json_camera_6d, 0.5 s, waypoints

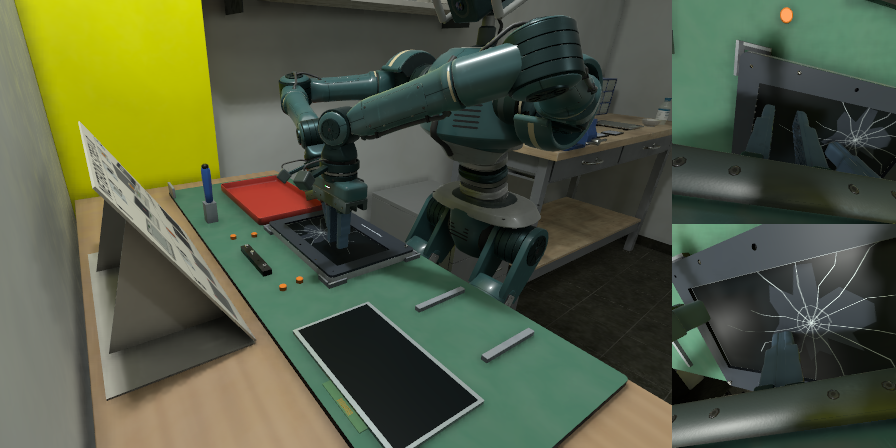R -3 11 834, 21 98 5, -50 7 86, 0. L 3 27 733, -2 91 41, -54 -35 76, 22. Base. Camera 392, 2 -91 -41
{"right": {"position": [-0.003, 0.011, 0.834], "rotation": [-0.839, 0.204, -0.504, -0.502, 0.067, 0.862], "gripper": 0.000}, "left": {"position": [0.003, 0.027, 0.733], "rotation": [-0.839, 0.204, -0.504, -0.543, -0.353, 0.762], "gripper": 0.022}, "base": [0.000, 0.000, 0.000]}

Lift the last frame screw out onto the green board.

{"right": {"position": [-0.004, 0.017, 0.837], "rotation": [-0.839, 0.205, -0.504, -0.503, 0.062, 0.862], "gripper": 0.000}, "left": {"position": [0.110, 0.023, 0.761], "rotation": [-0.840, 0.211, -0.500, -0.542, -0.365, 0.757], "gripper": 0.022}, "base": [0.000, 0.000, 0.000]}
